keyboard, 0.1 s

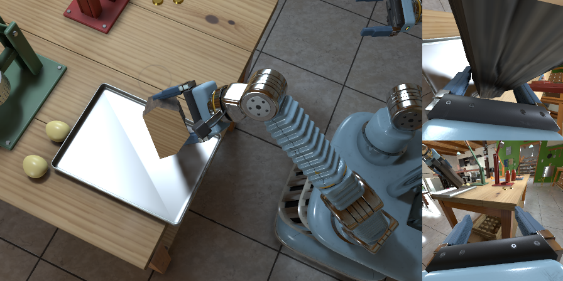R 442 920 721, -100 7 -3, -4 -9 99, 94. L -57 801 355, -78 62 6, -36 -53 77, 89. Camera 990, 3 93 36, 100 -4 0

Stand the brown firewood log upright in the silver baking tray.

L> f1 s6 k3 e3 x10
